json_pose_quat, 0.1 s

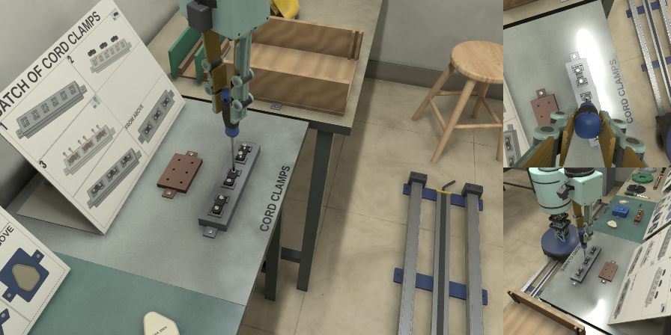R 628 -598 209, -1 0 -100, -91 42 1, 32. Camera 394 28 726, 21 -67 -71, -96 -29 0
{"arm": {"position": [0.628, -0.598, 0.209], "rotation": [0.004, 0.539, -0.842, 0.000], "gripper": 0.032}}

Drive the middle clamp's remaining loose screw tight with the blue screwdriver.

{"arm": {"position": [0.629, -0.598, 0.204], "rotation": [0.000, 0.385, -0.923, 0.000], "gripper": 0.000}}
